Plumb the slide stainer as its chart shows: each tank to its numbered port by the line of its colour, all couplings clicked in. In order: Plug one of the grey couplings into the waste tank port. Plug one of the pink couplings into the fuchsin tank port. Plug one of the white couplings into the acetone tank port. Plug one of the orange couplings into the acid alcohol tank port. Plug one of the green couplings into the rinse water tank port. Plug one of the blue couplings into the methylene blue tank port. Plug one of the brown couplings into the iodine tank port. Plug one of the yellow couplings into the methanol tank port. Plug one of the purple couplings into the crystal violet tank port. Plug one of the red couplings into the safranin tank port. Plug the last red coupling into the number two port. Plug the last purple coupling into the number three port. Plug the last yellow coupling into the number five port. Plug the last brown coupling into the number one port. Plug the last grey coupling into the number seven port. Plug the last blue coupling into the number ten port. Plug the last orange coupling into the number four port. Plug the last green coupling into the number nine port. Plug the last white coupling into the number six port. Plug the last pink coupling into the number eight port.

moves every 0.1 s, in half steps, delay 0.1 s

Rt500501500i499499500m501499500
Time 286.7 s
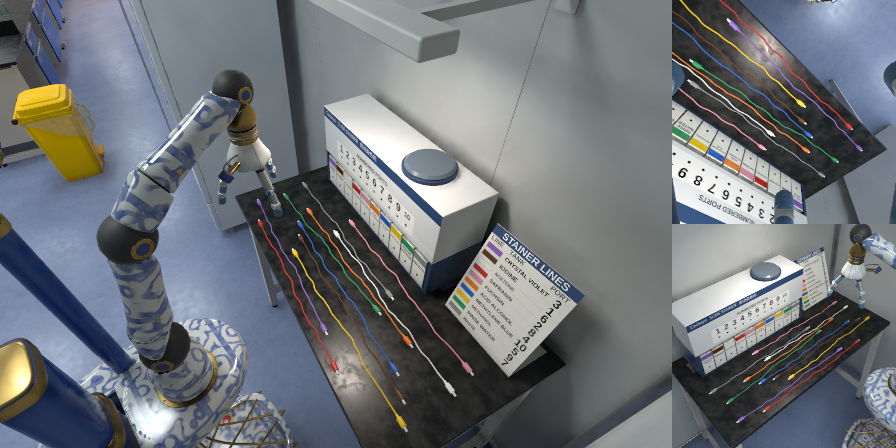C545 R453641418500600501434500575142t500418647i571541647m429541647e407619364

Rt500503500i494497501m506497501
Rt500521506i478488506m522488506
Rt500532507i478488505m522488505
Rt500532505i478487503m522487503
Rt500536499i478487501m522487501
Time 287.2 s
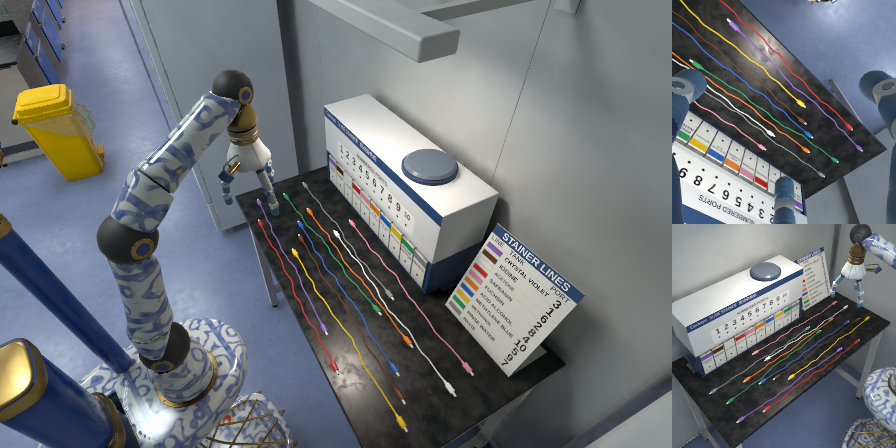C545 R453641418500600501434500575108t500438652i554531651m446531651e407619364

Rt500538492i479487499m521487499
Rt500538486i479488497m521488497
Rt500535480i480488495m520488495
Rt500530475i484491495m516491495
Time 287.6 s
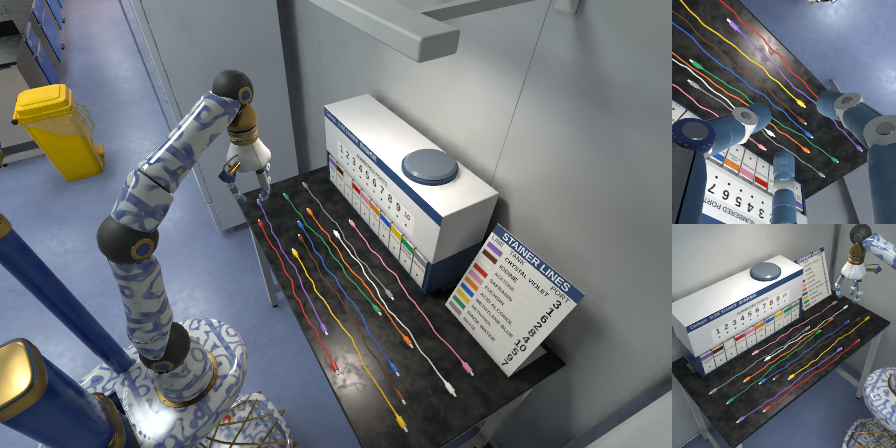C545 R453641418500600501434500575036t500486646i528516651m472516651e407619364

Rt500525475i490494497m510494497
Rt500519478
Rt500513484
Rt500506487
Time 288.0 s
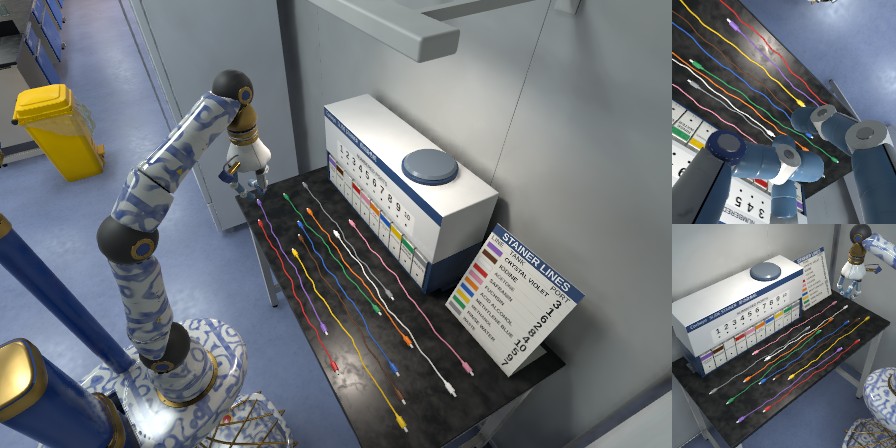C545 R453641418500600501434500575018t500523615i512507647m488507647e407619364

Rt500502492 B503503498
Rt500499496 B509511492
Rt500499496 B518520483
B527529476
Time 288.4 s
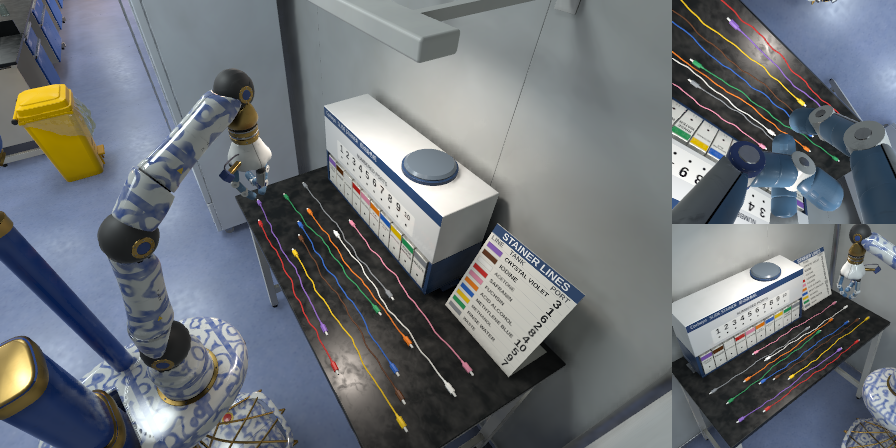C545 R454641419500600501435499576021t500528603i512507647m488507647e407619366

B533536471
B538541467
B540543464
B540543464
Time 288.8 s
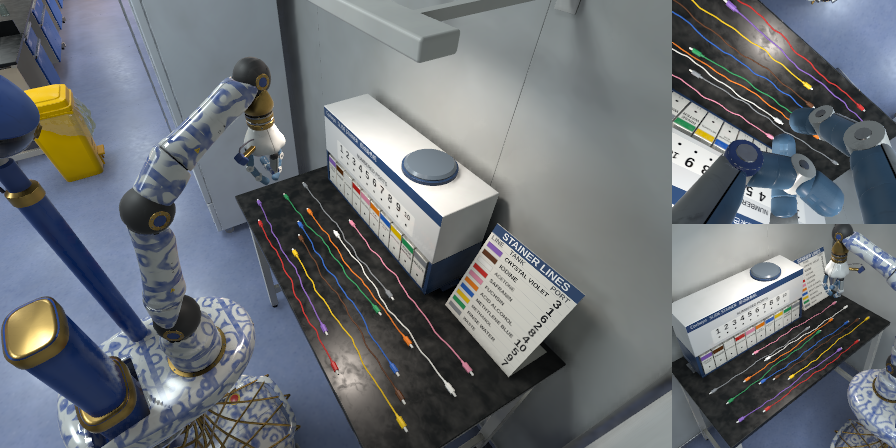C545 R460641434500600501442500581020t500528600i512507647m488507647e410619385

Rt500500501 B538541467
B534536471
Rt500500502 B527529476
B518520484
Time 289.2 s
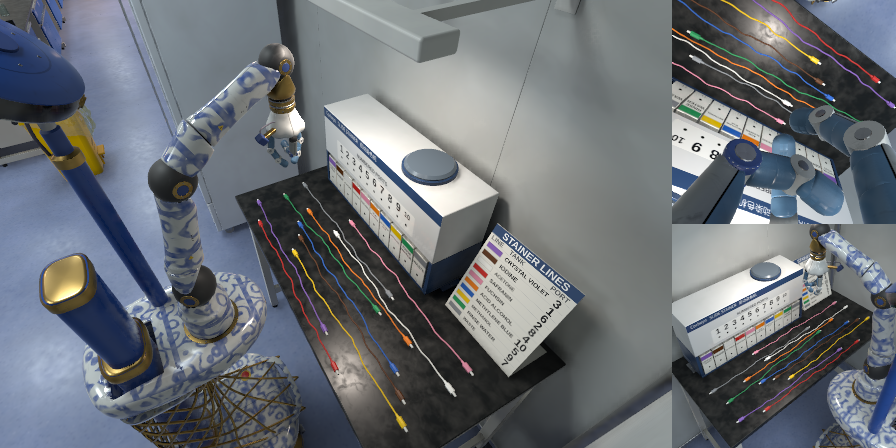C545 R471641452500600500451500587020t500528600i512507647m488507647e416619410

Rt500501502 B509510492
hold
hold
hold
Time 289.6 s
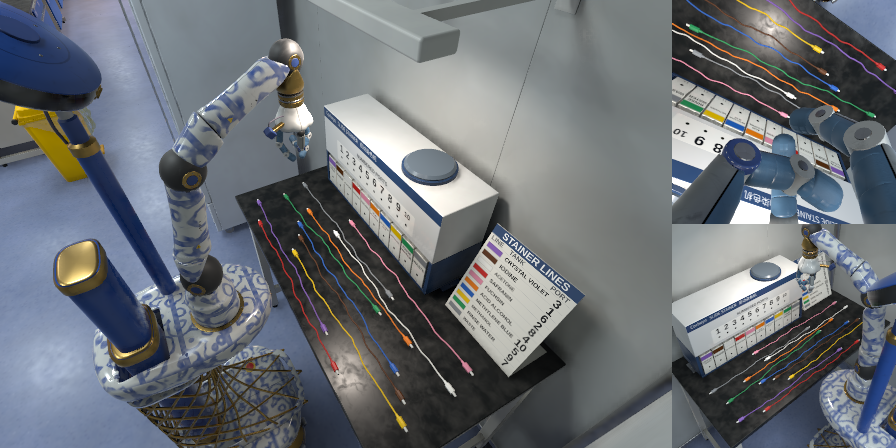C545 R474641455500600500453500588021t500529603i512507647m488507647e417619413

Rt500500499
Rt500499498
Rt500499499
hold
Rt500500501
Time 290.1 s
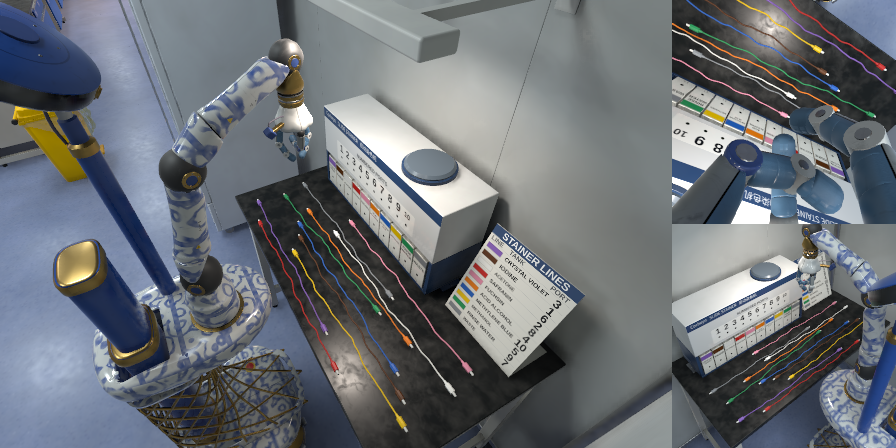C545 R474641455500600500453500588020t500528601i512507647m488507647e417619413

hold
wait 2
R501500504499500496500
R502500510498500490500
R504500517496500484500t500500499
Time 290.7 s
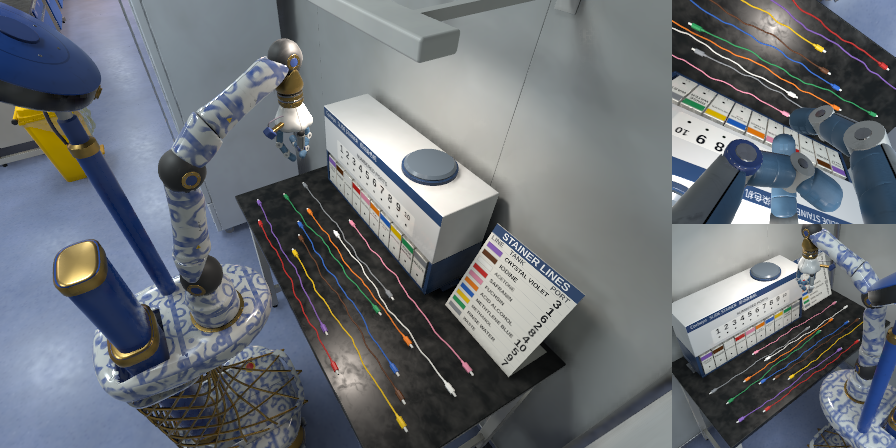C545 R474641456502600500453501588020t500528602i512507647m488507647e416619413

R508498523497498478500
R509496529497496472500
R509492535496496466500
R509484543496494460500t500500501
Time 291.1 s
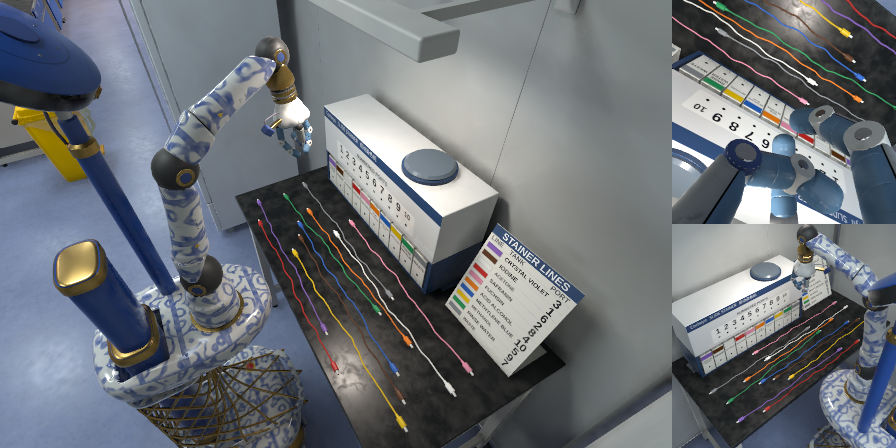C545 R477640462524597497453515587020t500528601i512507647m488507647e411618414

R507476552498490453500
R503464559501486446500
R497454569504480441500e448500490
R494448580507474438500e451500486
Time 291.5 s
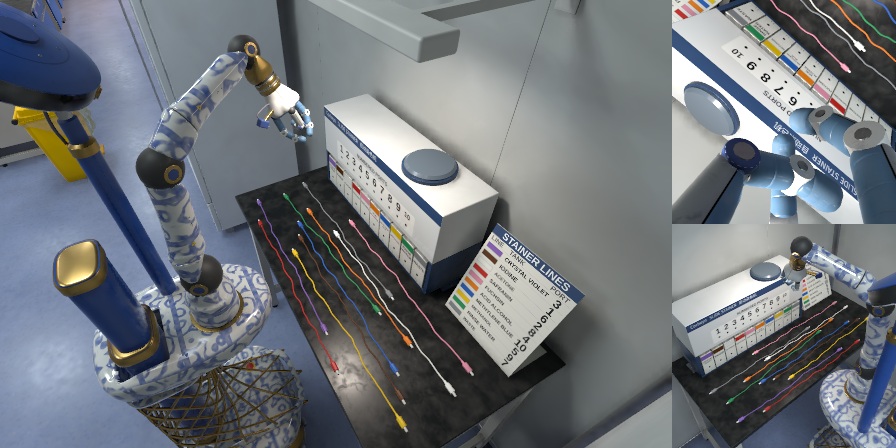C545 R478632475559581501453533582020t500528602i512507647m488507647e402618413

R493448586508468442500
R497458594508464449500t500500499
R509478601508460457500
R520502604508456465500
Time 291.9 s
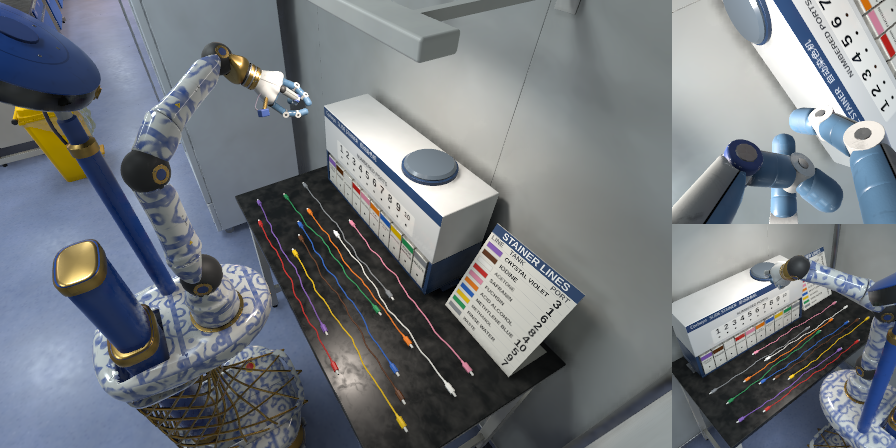C545 R478623494580556520450546573020t500528602i512507647m488507647e398618412

R525522607505452472500
R523536608504450476500
R511548609503446479500t500500501
R494556607505442480500
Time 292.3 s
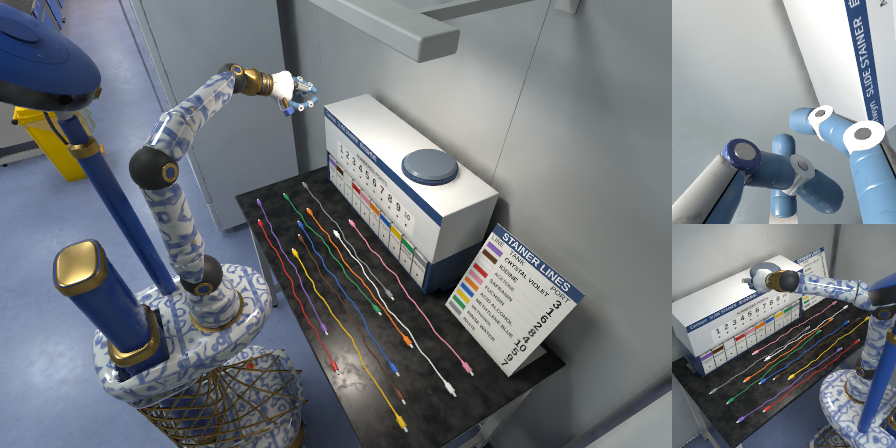C545 R483628518578539549437556555020t500528601i512507647m488507647e401618413

R477556603510440483500
R464548596518440491500
R454530586527442501500
R444508572536444512500t500500499
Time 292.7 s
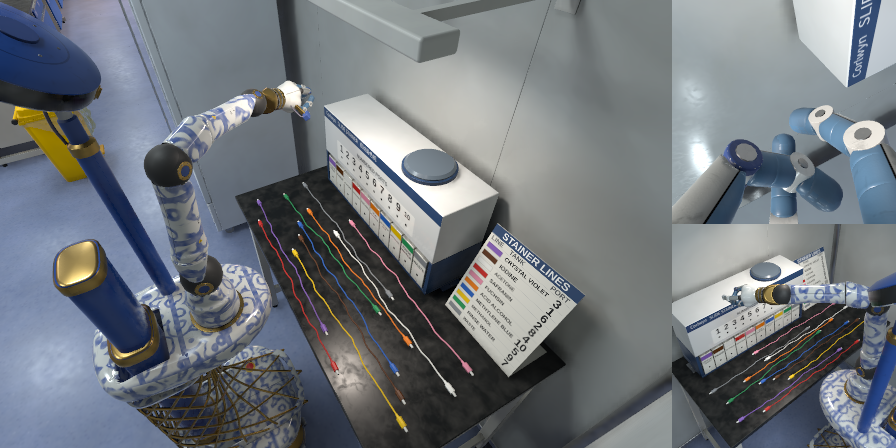C545 R476639541552526581424558530020t500528602i512507647m488507647e408618416

R436488557543442524500e536506513
R433474538543440541500t500500499e534506512
R435458512534442553500e527504510
R448446490523450558500t500500501e517502504
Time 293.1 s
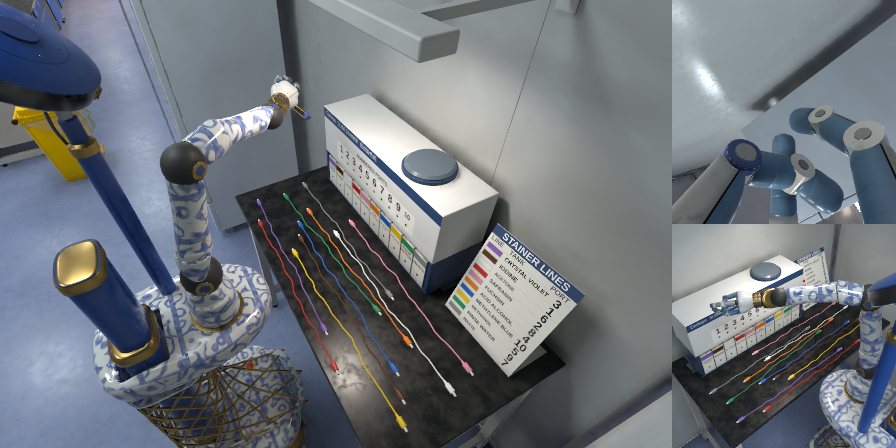C545 R460634552510505599406532508020t500528601i512507647m488507647e415619418

R459446475511456559500e513502501
R469454467498458558500e511502501
R486476462487458553500e519506510
R513516472484466525500e535512524
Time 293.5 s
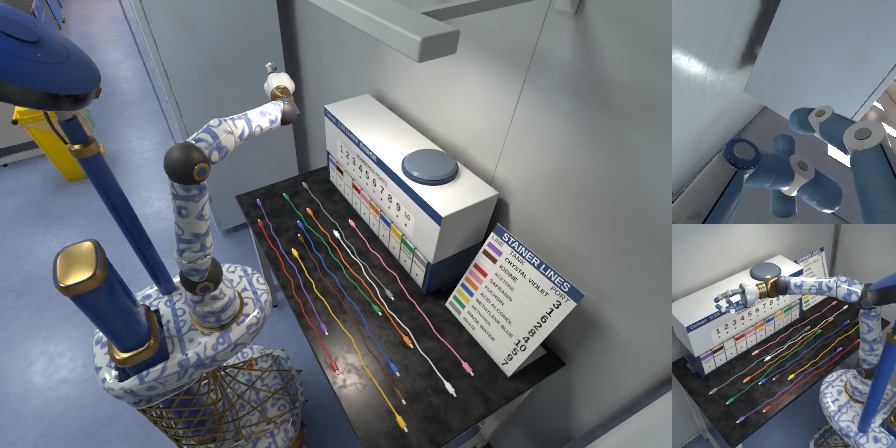C545 R450624546477499597403489477020t500528602i512507647m488507647e417619418

R542556495491478490500e544516543
R549578514496484468500t500500499e541520556
R537590524497486457500e530524562
R524594523496486453500t500500499e517526566
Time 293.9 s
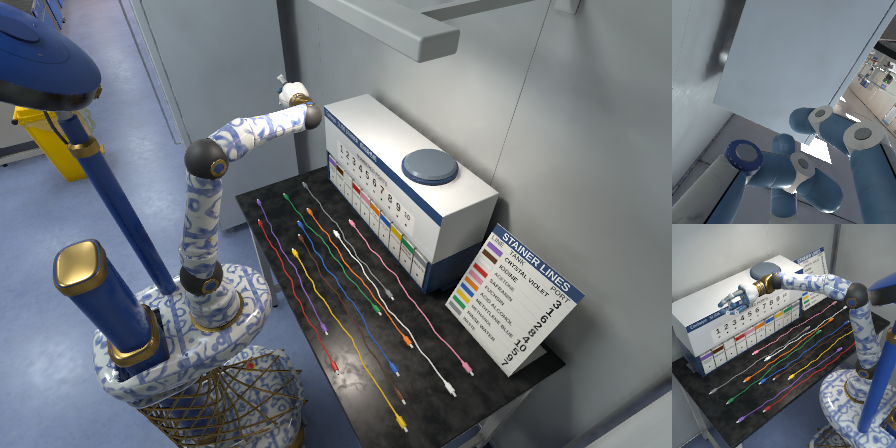C545 R458637546463509592407496463020t500528602i512507647m488506647e425623427

R512592522494484454500e505526567
R502588522492480452500t500500501e494524567
R490582519492478451500e486524566
R481576515491476449500e475524562
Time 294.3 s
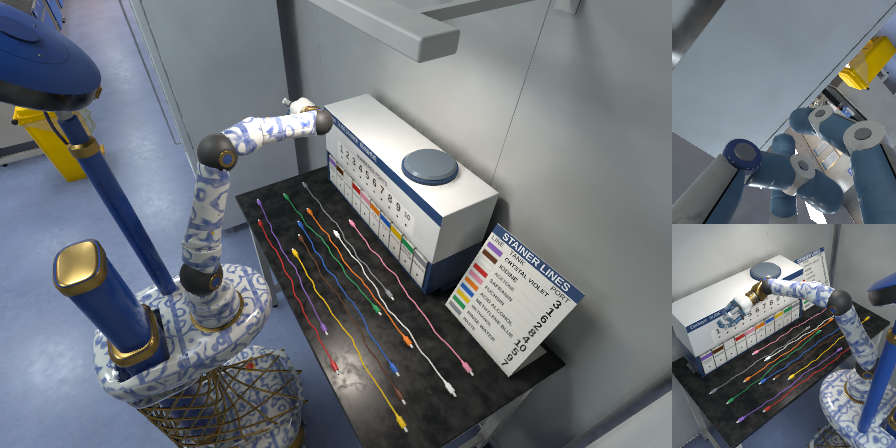C545 R459658551456528586418527449020t500528602i512507647m488506647e427628442

R474564513491474449500e465526558
R469554510492472451500e460526554
R465544509492470452500e455524549
R460534506494470452500t500500499e451522543
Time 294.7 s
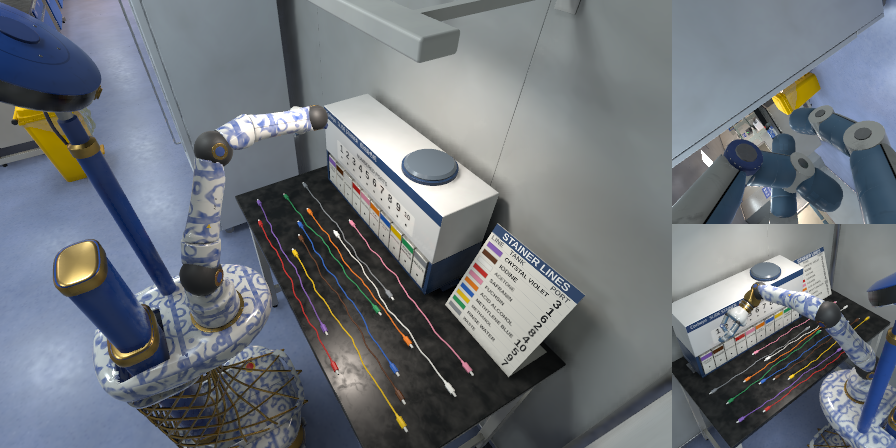C545 R453672553454550574446550433020t500528602i512507647m488506647e419634454

R457524503494468454500e448522538
R455514501493468456500t500500499e448522532
R455508501494470458500e447520526
R452504500496470462500t500500501e448518522
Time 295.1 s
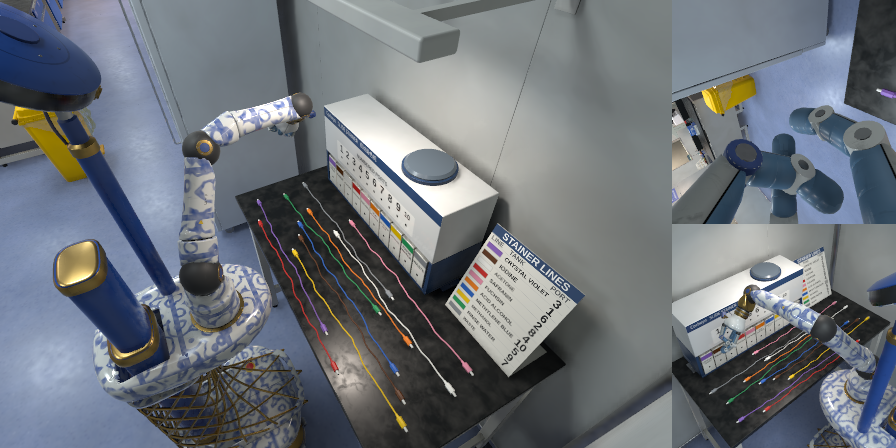C545 R444678553459568560483560421020t500528601i512507647m488506647e408639463

R452498500496472466500e451516517
R456494499496474468500e454516514
R458492496496476470500e457516511
R460492496497478474500e461514508
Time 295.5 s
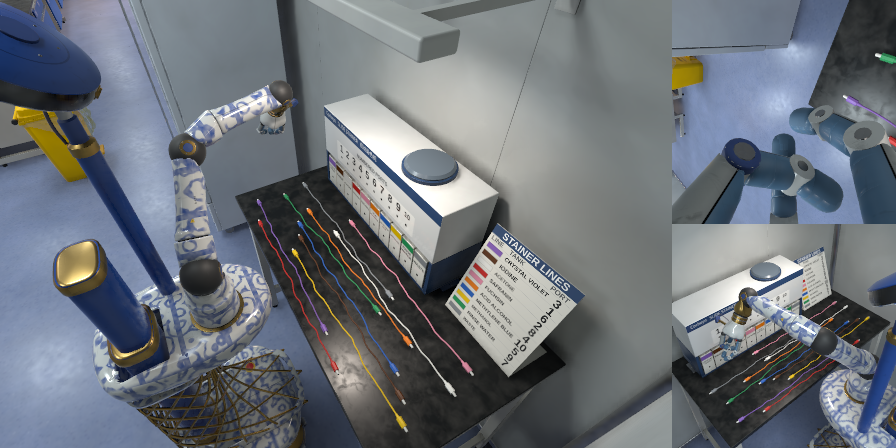C545 R434678552467580551516558420020t500528602i512507647m488506647e396642466

R464490497497480478500e468510504
R468490498498484482500t500500499e474508503
R475492498498488486500e478508502
R481494497499490490500e482506502
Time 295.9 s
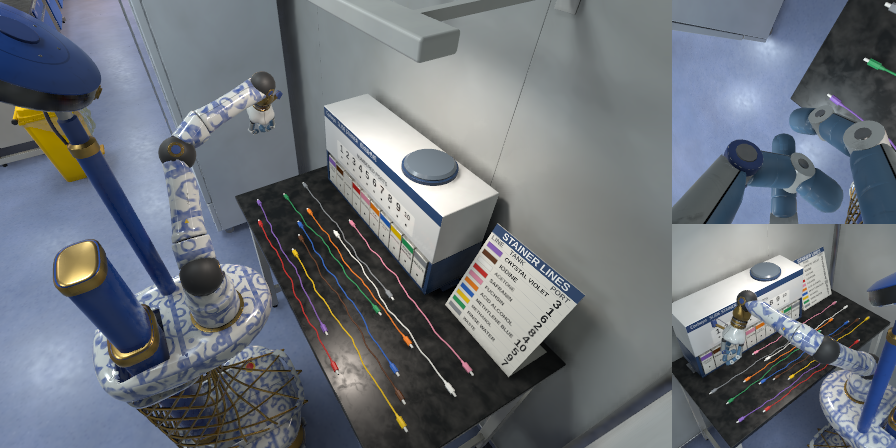C545 R426676552474585545536552423020t500528602i512507647m488506647e388645467

R487496497499492494500
R493498498499496496500
Rt500500501
hold
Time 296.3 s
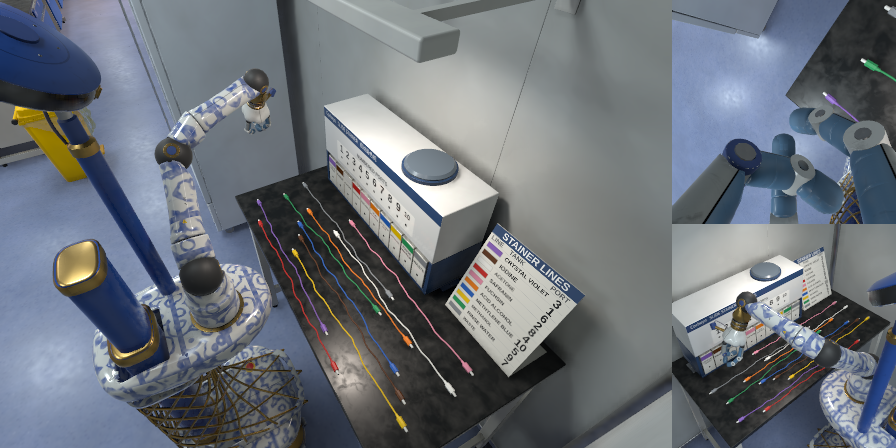C545 R424675551476587544542550424020t500528601i512507647m488506647e386645467

hold
R500502500
R500512500e500514502
R500528500t500500499e500532502
R500540500e500542500
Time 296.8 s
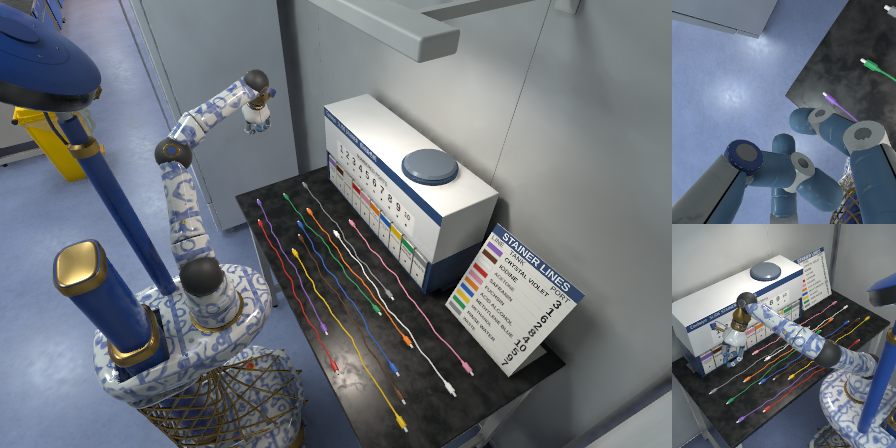C545 R424676551476587544542550424020t500528602i512507647m488507647e385647467

R500544500t500500499e500542500
R500538500e502540500
R500524500t500500501e502530500
hold
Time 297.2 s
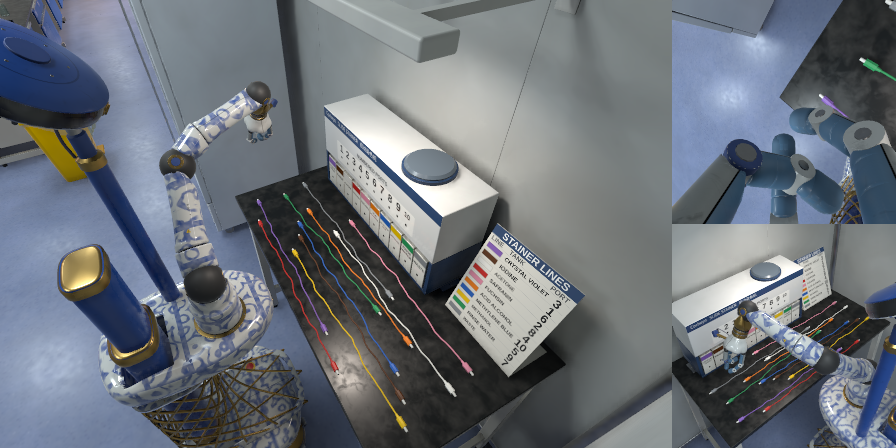C545 R424686551476587544542550424020t500528601i512507647m488506647e385656467

hold
hold
hold
hold
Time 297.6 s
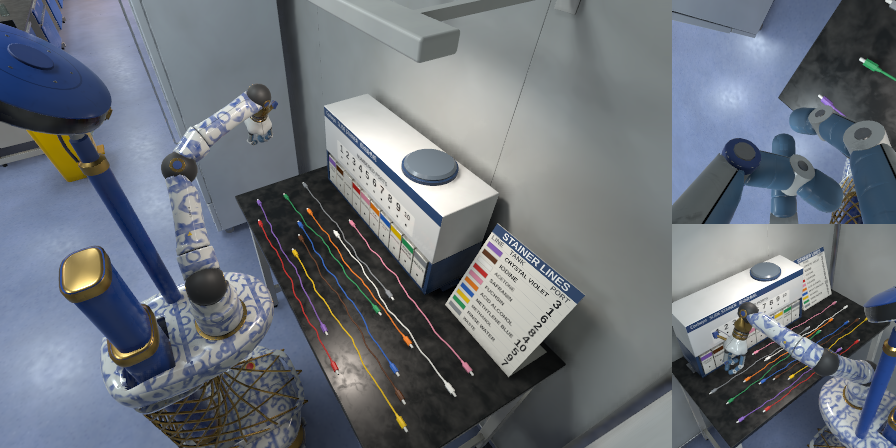C545 R424687551476587544542550424020t500528602i512507647m488506647e386657467

R512504505501498498500t500500499
R523510511505496495500
R533530514506494490500
R537554517505492488500
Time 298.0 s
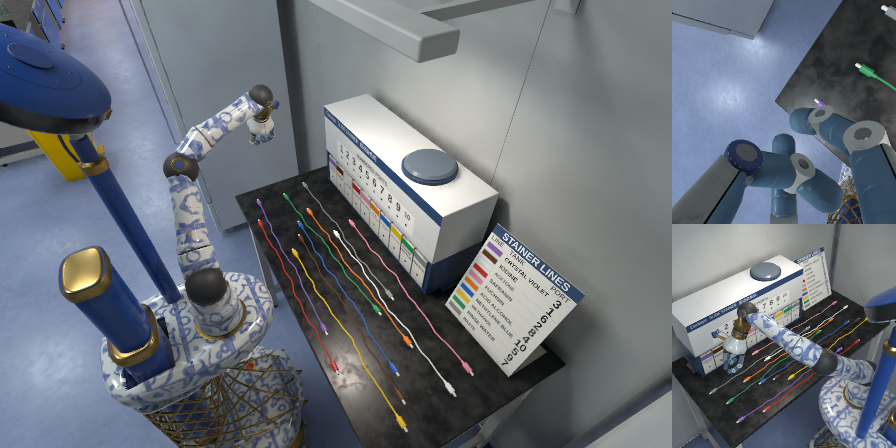C545 R427688552477586545544550426020t500528601i512507647m488507647e387658468

R545574522507492488500
R549584523507490488500t500500501
R551586522506490490500
R552588524505492495500e528544536
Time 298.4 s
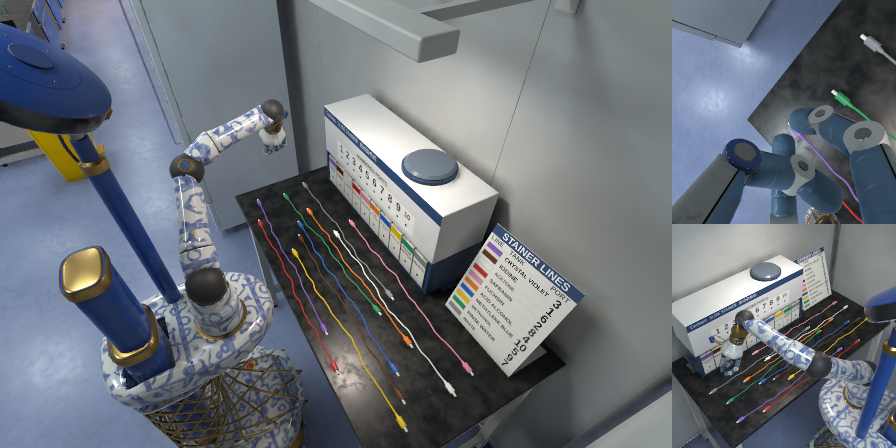C545 R436703557481586547554549432020t500528601i512507647m488506647e389663473

R552588526499494502500
R554588526494496510500
R556586527493504512500t500500499
R555582529492510510500
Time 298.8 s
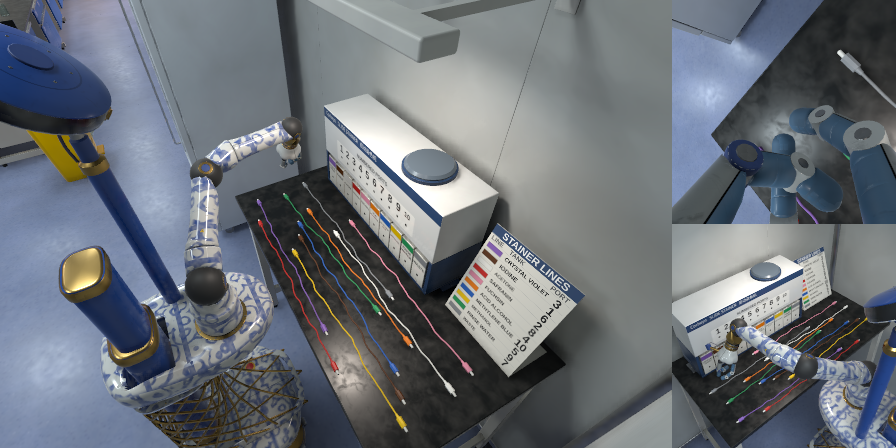C545 R447723563477586545556550434020t500528602i512507647m488507647e400674481

R551576530496514507500t500500499
R546570527498516507500
R533562523499512504500t500500501
R519554520499508504500
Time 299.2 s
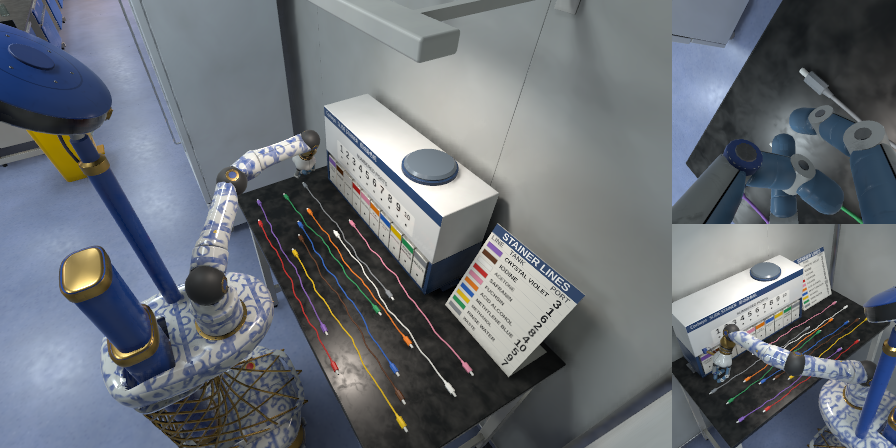C545 R459740569475587543547550427020t500528601i512507647m488506647e414686486

R510542516500506502500
R504532509
R499516504
hold
